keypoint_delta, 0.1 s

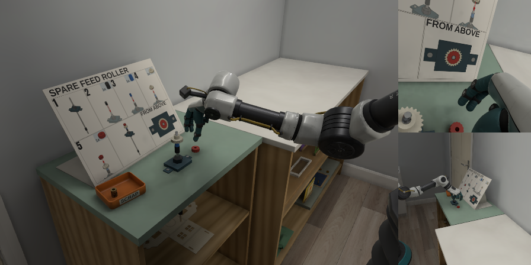R -25 441 855, -20 98 -1, -35 -6 93, 46, tips 15 16 124, 24 77 126, 6 77 125, -10 40 66, -22 39 60. Base. Camera 524, 0 46 89, 100 1 0

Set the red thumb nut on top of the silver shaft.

R490516511532501509524505492t500505500i500497500m499498500r500501500l501500500 B500500500
